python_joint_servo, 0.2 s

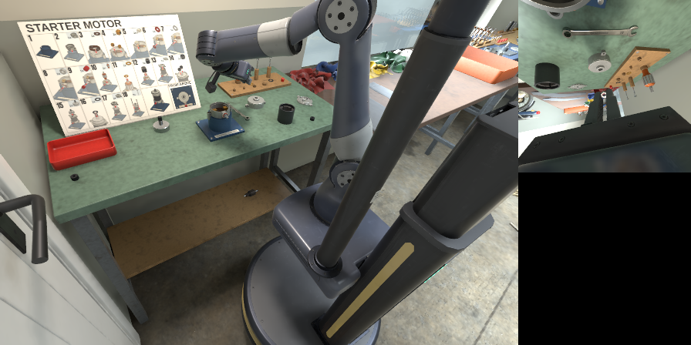R joints -34 26 83 -51 83 -75, 505 89 971, 35 -70 -63, 88 48 -5, 9. Torso joints 353. Base. Camera -227 519 1353, 59 -43 -69, -51 -85 9
arm.servo_j([-0.585, 0.451, 1.448, -0.888, 1.457, -1.301])
arm.gripper.move(0.009)
torso.move(0.353)
base.move(0.000, 0.000, 0.000)

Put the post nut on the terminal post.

arm.servo_j([-0.765, 0.360, 1.707, -1.191, 1.423, -1.077])
arm.gripper.move(0.007)
